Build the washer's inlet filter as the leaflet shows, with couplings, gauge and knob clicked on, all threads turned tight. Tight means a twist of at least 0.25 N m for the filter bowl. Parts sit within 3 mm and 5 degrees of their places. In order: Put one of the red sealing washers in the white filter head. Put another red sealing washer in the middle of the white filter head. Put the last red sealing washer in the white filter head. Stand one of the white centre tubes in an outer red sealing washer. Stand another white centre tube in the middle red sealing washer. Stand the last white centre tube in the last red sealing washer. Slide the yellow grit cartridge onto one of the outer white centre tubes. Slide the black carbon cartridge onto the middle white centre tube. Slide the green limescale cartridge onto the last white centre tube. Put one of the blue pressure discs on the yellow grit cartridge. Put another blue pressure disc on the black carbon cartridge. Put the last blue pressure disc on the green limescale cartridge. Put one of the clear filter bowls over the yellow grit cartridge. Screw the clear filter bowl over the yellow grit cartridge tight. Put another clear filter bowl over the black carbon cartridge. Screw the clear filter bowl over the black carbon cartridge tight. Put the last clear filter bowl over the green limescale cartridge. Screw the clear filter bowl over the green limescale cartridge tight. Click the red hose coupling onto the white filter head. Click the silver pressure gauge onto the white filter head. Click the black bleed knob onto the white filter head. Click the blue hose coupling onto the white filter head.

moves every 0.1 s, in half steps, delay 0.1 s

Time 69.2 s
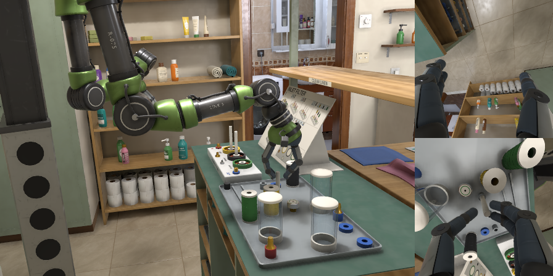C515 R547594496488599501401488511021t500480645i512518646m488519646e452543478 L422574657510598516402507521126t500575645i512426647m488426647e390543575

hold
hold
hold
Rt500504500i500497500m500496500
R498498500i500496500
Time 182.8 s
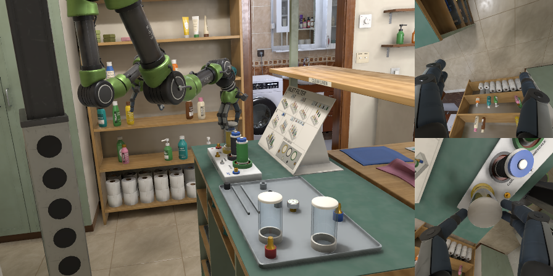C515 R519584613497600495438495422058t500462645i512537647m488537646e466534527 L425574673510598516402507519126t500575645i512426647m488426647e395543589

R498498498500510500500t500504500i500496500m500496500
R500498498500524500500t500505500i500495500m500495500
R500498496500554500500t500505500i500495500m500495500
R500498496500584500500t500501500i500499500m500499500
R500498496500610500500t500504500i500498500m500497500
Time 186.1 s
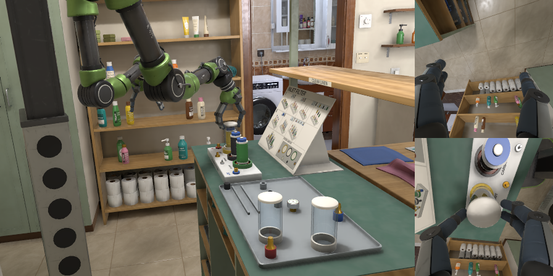C515 R519585613495600496416494447058t500462645i512537647m488537647e466533529 L425574673510598516402507519126t500575645i512426647m488426647e395543589

R500500498502460500500
R500498498
hold
hold
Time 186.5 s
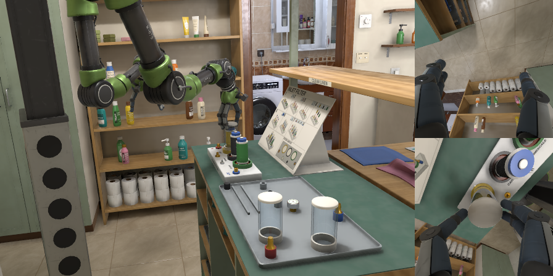C515 R519585613497600496437495422058t500462645i512537647m488537647e466534527 L425574673510598516402507519126t500575645i512426647m488426647e395543589

hold
R498498496500510500500t500504500i500496500m500496500
R498498496500524500500t500505500i500495500m500495500
R498498496500554500500i500495500m500495500
R498500496500584500500t500501500i500499500m500499500
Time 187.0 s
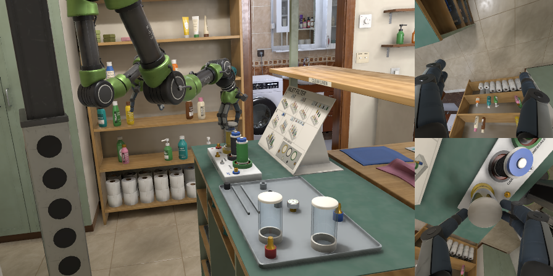C515 R519584613497600496435495424055t500464645i512536647m488536647e466534527 L425574673510598516402507519126t500575645i512426647m488426647e395543589

R500500496500610500500t500504499i500498499m500497499
R500500496498626498500t500508499i500495499m500495499
R500498496498636498500t500510498i500494499m500494499
R500498496498640498500
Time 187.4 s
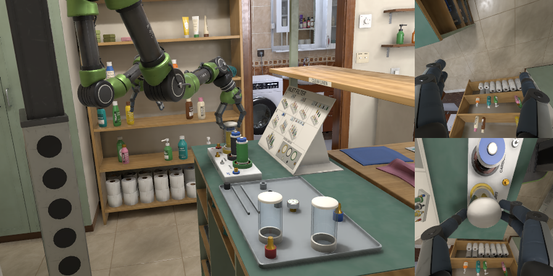C515 R519585612494600498407494463053t500464645i512534646m488534646e466532532 L425574673510598516402507519126t500575645i512426647m488426647e395543589

R500498496498640498500i500494499m500493499
R498498496498640498500t500509499
R498498496498640500500
R498498496498632500500
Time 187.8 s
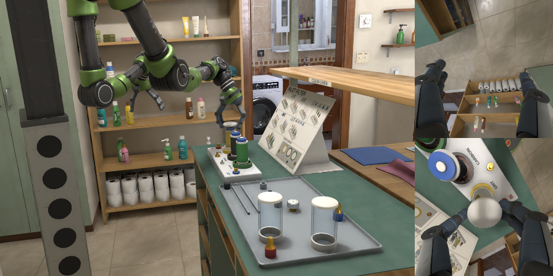C515 R519585612495600502409494542051t500466645i512534646m488534646e469525542 L425574673510598516402507519126t500575645i512426647m488426647e395543589

R499498494498594500500
R500498496498550500500
R500498496
hold
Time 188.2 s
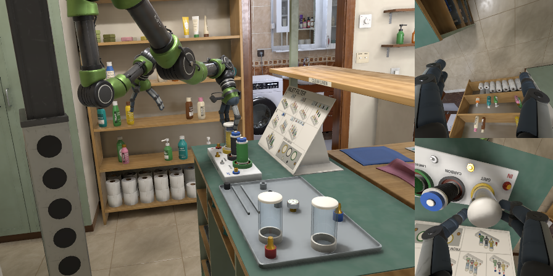C515 R519585612498600504458495590051t500466645i512534646m488534646e474518549 L425574673510598516402507519126t500575645i512426647m488426647e395543589

hold
hold
R498498496500512500500t500504500i500496500m500496500
R498498498500514500500t500499500i500499500m500499500
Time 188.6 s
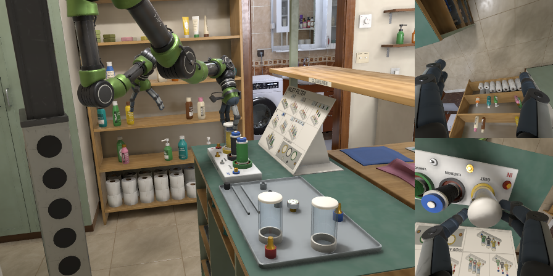C515 R519585612498600504460495591051t500466645i512535646m488534646e475517549 L425574673510598516402507519126t500575645i512426647m488426647e395543589

R500498498500476500500t500498500i500501500m500501500
R500498498502424502500t500498500i500502500m500502500
R500498498502384502500i500502500m500502500
R498498496500366500500t500499500i500501500
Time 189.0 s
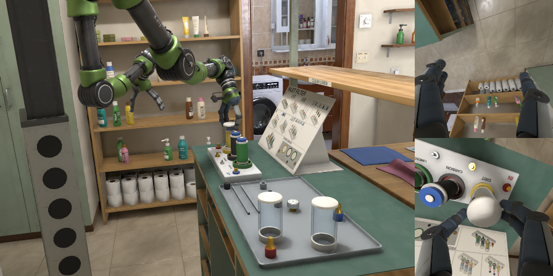C515 R520585612497600504449495586055t500464645i512536646m488535647e474518548 L425574673510598516402507519126t500575645i512426647m488426647e395543589

R498498498500362498500
R500498498500362498500
R500498498502362498500
R500498498502362498500
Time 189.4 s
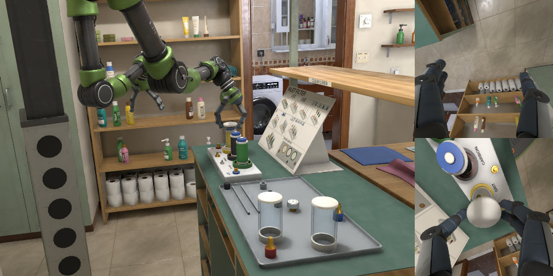C515 R519585613494600500403494525057t500463645i512537646m488536647e468527539 L425574673510598516402507519126t500575645i512426647m488426647e395543589

R500500498502360498500
R500498498502366498500
R500498498502394498500
R500498498504428498500t500499500
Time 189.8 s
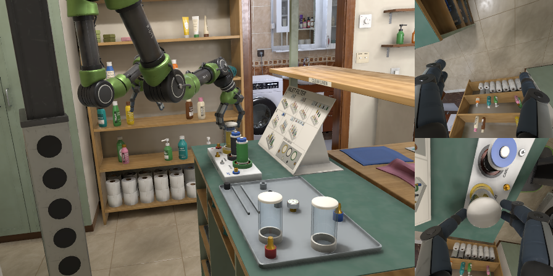C515 R519585613495600496416493447057t500463645i512537646m488536647e466533529 L425574673510598516402507519126t500575645i512426647m488426647e395543589

R498498498502460500500
R500498498502482500500
hold
hold
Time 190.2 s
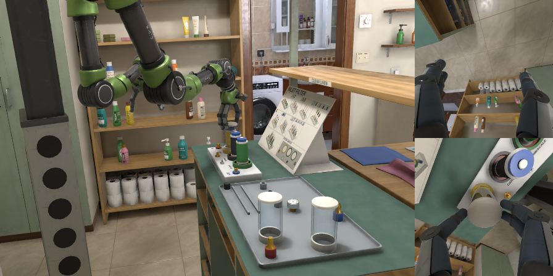C515 R519585613497600496438495422058t500462645i512537646m488536647e466534527 L425574673510598516402507519126t500575645i512426647m488426647e395543589

hold
R498498496500510500500t500504500i500496500m500496500
R498498496500524500500t500505500i500495500m500495500
R498500496500554500500t500505500m500495500
R498500498500584500500t500501500i500499500m500499500
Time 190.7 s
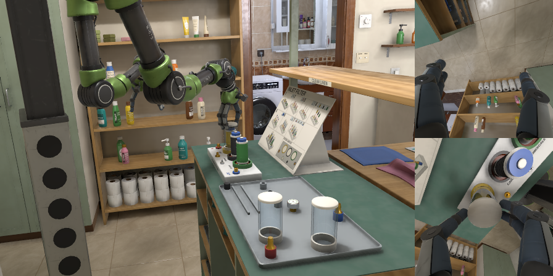C515 R519585613497600496436495424055t500463645i512535646m488535647e466534527 L425574673510598516402507519126t500575645i512426647m488426647e395543589

R500500498500610500500t500504500i500498500m500498500
R500500496500626500500t500508498i500495499m500495499
R500500496498636498500t500510498i500494499m500493499
R500500496498640498500
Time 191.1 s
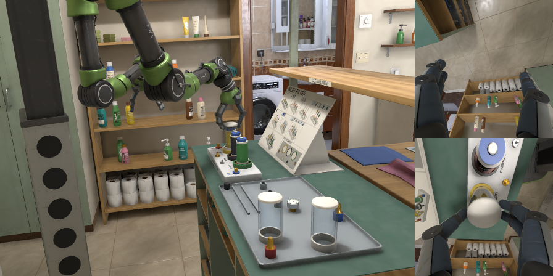C515 R519585612494600498404494472052t500465646i512534647m488534647e466532532 L425574673510598516402507519126t500575645i512426647m488426647e395543589

R498498496498640498500i500493499m500493499
R498498496498640498500
R498498496498640500500
R498498496496634500500m500493499
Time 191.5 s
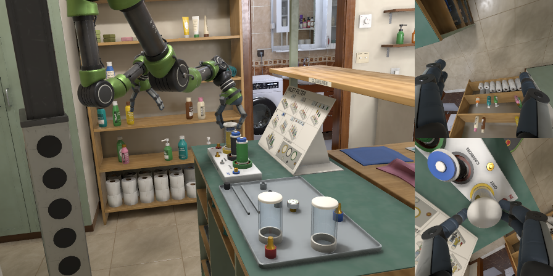C515 R519585612495600503414494551051t500466645i512533646m488533647e469525541 L425574673510598516402507519126t500575645i512426647m488426647e395543589

R499498494496596500500
hold
hold
R500498496
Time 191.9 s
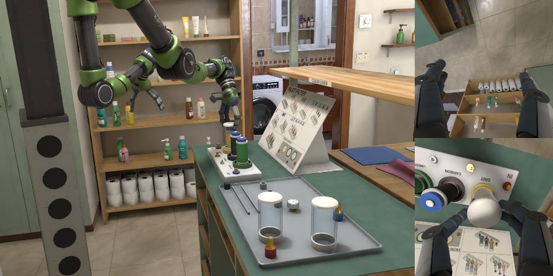C515 R519585612498600504458495591051t500466645i512533646m488533647e474517549 L425574673510598516402507519126t500575645i512426647m488426647e395543589

hold
hold
hold
R500498496500512500500t500504500i500496500m500496500
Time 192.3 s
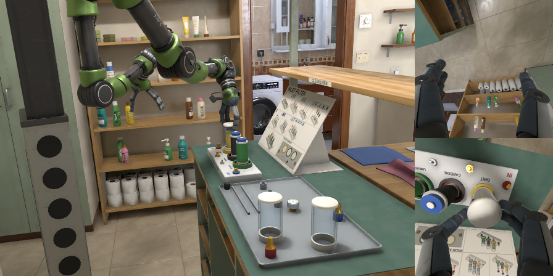C515 R519585612498600504460495591051t500466645i512534646m488533647e475517549 L425574673510598516402507519126t500575645i512426647m488426647e395543589

R500498496500514500500t500499500i500499500m500499500
R500498496500476500500t500498500i500501500m500501500
R500498498500424500500t500497500i500503500m500503500
R500498498500384500500i500502500
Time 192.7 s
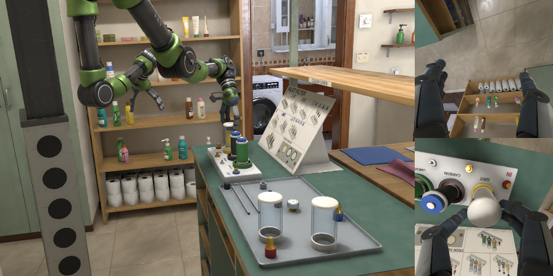C515 R519585612498600504461495592053t500464645i512535647m488534647e475517549 L425574673510598516402507519126t500575645i512426647m488426647e395543589

R498498498500366500500t500499500
R498498496500362500500
R498498498500362498500
R500498498502362498500
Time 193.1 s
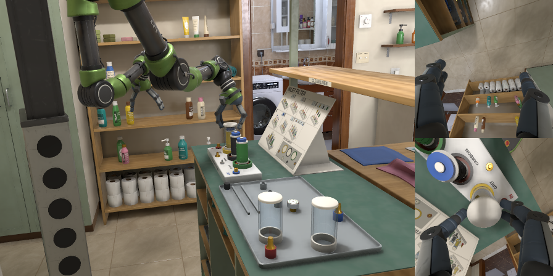C515 R519585612494600502410494544057t500463645i512536647m488537647e469525541 L425574673510598516402507519126t500575645i512426647m488426647e395543589

R500498498502360498500
R500498498502360498500
R500498498502366498500
R500498500504394498500
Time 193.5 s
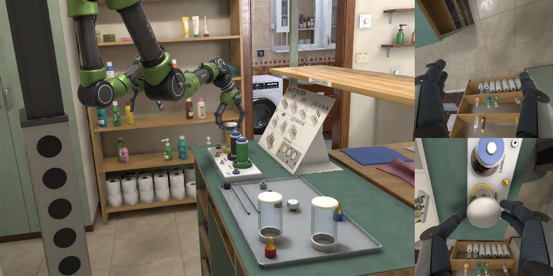C515 R519585613494600497407494464057t500462645i512536647m488537647e466532531 L425574673510598516402507519126t500575645i512426647m488426647e395543589

R500498500504428498500
R500500498502460500500
hold
hold
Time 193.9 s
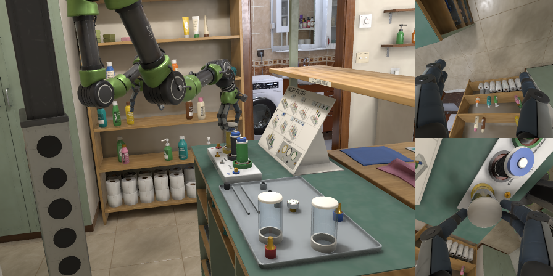C515 R519585613497600496436495424057t500462645i512536647m488537647e466534527 L425574673510598516402507519126t500575645i512426647m488426647e395543589

hold
hold
R498498496500510500500t500504500i500496500m500496500
R498498496500524500500t500505500i500495500m500495500
R498498496500554500500t500505500i500495500m500495500
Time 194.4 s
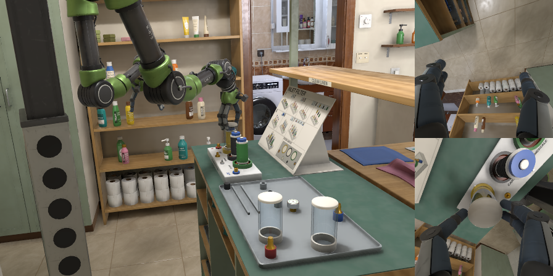C515 R519585613497600496437495423056t500463645i512536647m488536647e466534527 L425574673510598516402507519126t500575645i512426647m488426647e395543589

R498498498500584500500t500501500i500499500m500499500
R500498496500612500500t500504499i500498499m500497499
R500500496500628498500t500508499i500495499m500495499
R500498496498636498500t500510498i500494499m500494499
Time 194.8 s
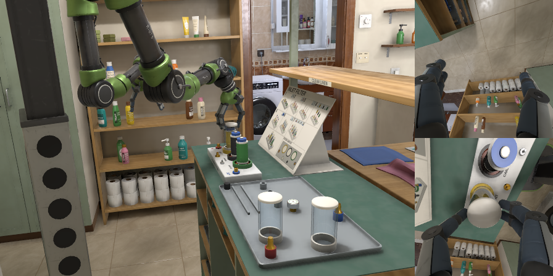C515 R519585612494600497411494455053t500464645i512534647m488534647e466532530 L425574673510598516402507519126t500575645i512426647m488426647e395543589

R500498496498638498500m500494499
R498498496498640498500i500493499m500493499
R498498496498640498500
R498498496498640500500
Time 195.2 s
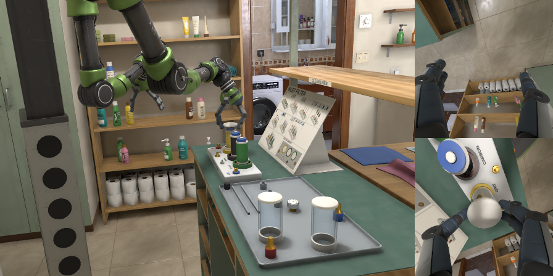C515 R519585612494600502406494532051t500466645i512533646m488534647e468527539 L425574673510598516402507519126t500575645i512426647m488426647e395543589

R498498496498632500500
R498496496498594500500
R500496496496552500500
hold
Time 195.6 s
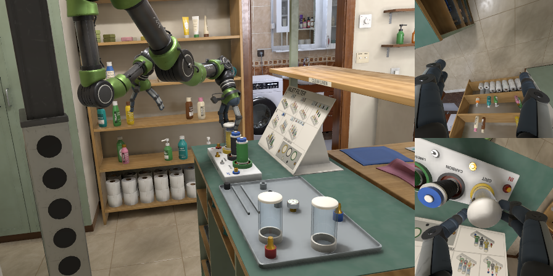C515 R519585612498600505452495588051t500466645i512533646m488534647e474519548 L425574673510598516402507519126t500575645i512426647m488426647e395543589

hold
hold
hold
R500498496502510502500t500505500i500497500m500497500
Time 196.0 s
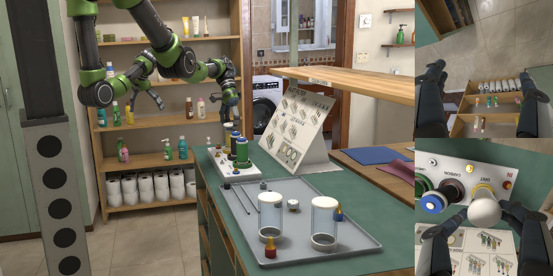C515 R519585612498600504460496592051t500466645i512533646m488534647e475517549 L425574673510598516402507519126t500575645i512426647m488426647e395543589

R500498496502514502500t500499500i500499500m500499500
R500498496500474500500t500498500i500501500m500501500
R500498498500424500500t500497500i500503500m500503500
R500498498500384500500i500502500m500502500
